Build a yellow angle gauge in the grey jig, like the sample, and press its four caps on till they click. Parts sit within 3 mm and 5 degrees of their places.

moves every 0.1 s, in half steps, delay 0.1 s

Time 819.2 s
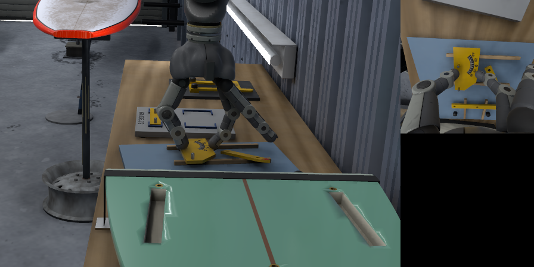C517 R503588535500600500598500519034t500470676i530624657m500528678r470624657e446438531

Rt500500499
Rm500494500
Rt500504499m500495498
Rt500508499i500497502m500491497r500497502
R498502499t500510498i500492506m500489496r500492506
R498490504i500493506r500493506
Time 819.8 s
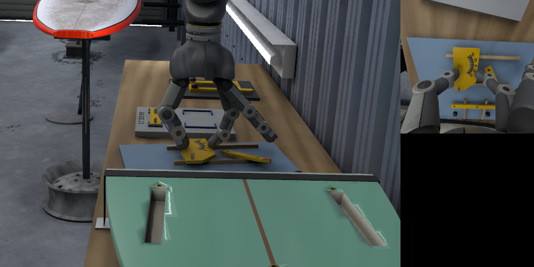C517 R503588535500600500598500519033t500471676i530622659m500527678r470622659e446438530

R500478511500502500500i500492506r500492506
R500476533500504500500i500492506r500492506e473498521
R502484558500504500500i500492506r500492506
R501492580500504500500i500492505r500492505
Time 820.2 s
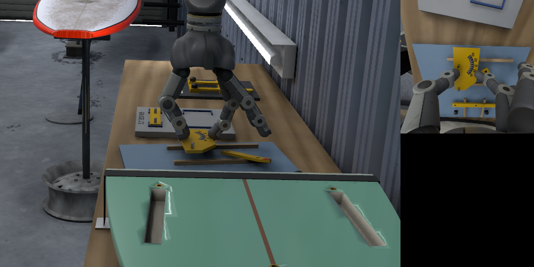C517 R503584540500600500598500517033t500471676i530612667m500527678r470612667e443437532

R503496591500506500500i500492505r500492505
R501498595500506500500
R501500599500504500500i500494503r500494503
R503500600500504500500
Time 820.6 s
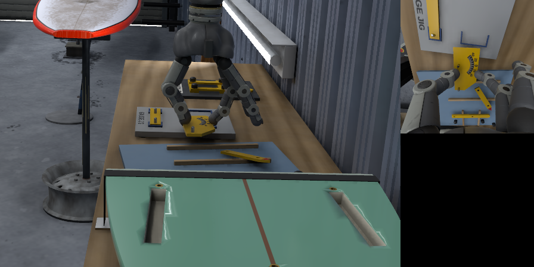C517 R503583563500600500599500513033t500471676i530603673m500527678r470603673e436445543

R505500596501506498500i500496502r500496502
R504504589501506498500i500496502r500496502e483548534
R501508581501506498500
R501514562
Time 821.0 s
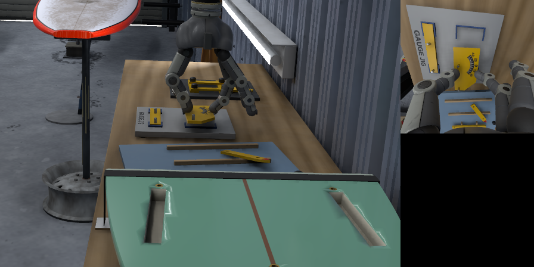C517 R504584582500600499600500509033t500471676i530599675m500527678r470598675e433453549

R501518536502504501500i500497501r500497501
R502512516502504501500
hold
hold
